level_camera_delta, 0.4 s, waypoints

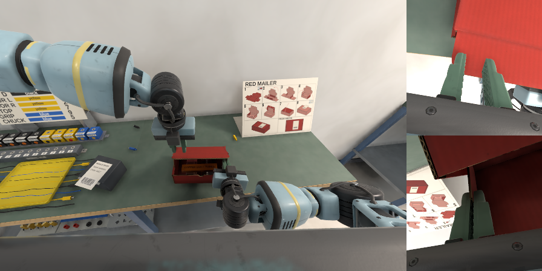R 90 481 331, 1 32 95, -99 -10 5, 2. L -80 363 303, -1 100 9, 100 0 2, 22. Base. Head -1 45. Camera 589, 0 71 71, 100 0 0

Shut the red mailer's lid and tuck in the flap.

R500501500499499501498 L530520494500500500500 B500500500 E499500
